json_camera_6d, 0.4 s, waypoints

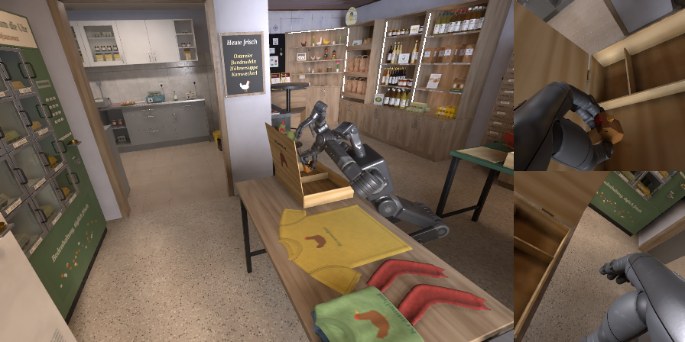R 346 -241 1694, 6 91 41, -99 12 -12, 96, tips 15 -12 123, 21 106 124, 4 106 125, -13 107 122, -28 104 102. L 301 -22 1385, 5 90 43, 62 31 -72, 17, tips 14 -29 124, 23 -61 125, 6 -62 125, -10 -43 56, -22 -42 51. Base. Camera 1543, -6 -91 -42
{"right": {"position": [0.346, -0.241, 1.694], "rotation": [0.161, 0.401, -0.902, -0.985, 0.117, -0.124], "gripper": 0.096, "thumb": [0.015, -0.012, 0.123], "index": [0.021, 0.106, 0.124], "middle": [0.004, 0.106, 0.125], "ring": [-0.013, 0.107, 0.122], "little": [-0.028, 0.104, 0.102]}, "left": {"position": [0.301, -0.022, 1.385], "rotation": [0.784, -0.302, 0.542, 0.618, 0.312, -0.721], "gripper": 0.017, "thumb": [0.014, -0.029, 0.124], "index": [0.023, -0.061, 0.125], "middle": [0.006, -0.062, 0.125], "ring": [-0.010, -0.043, 0.056], "little": [-0.022, -0.042, 0.051]}, "base": [0.000, 0.000, 0.000]}

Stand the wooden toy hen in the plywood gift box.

{"right": {"position": [0.345, -0.241, 1.695], "rotation": [0.161, 0.401, -0.902, -0.985, 0.117, -0.123], "gripper": 0.096, "thumb": [0.015, -0.012, 0.123], "index": [0.021, 0.106, 0.124], "middle": [0.004, 0.106, 0.125], "ring": [-0.013, 0.107, 0.122], "little": [-0.028, 0.104, 0.102]}, "left": {"position": [0.236, -0.051, 1.518], "rotation": [0.872, -0.247, 0.422, 0.487, 0.361, -0.795], "gripper": 0.002, "thumb": [0.015, -0.043, 0.120], "index": [0.023, -0.054, 0.123], "middle": [0.006, -0.056, 0.123], "ring": [-0.010, -0.043, 0.056], "little": [-0.021, -0.041, 0.051]}, "base": [0.000, 0.000, 0.000]}
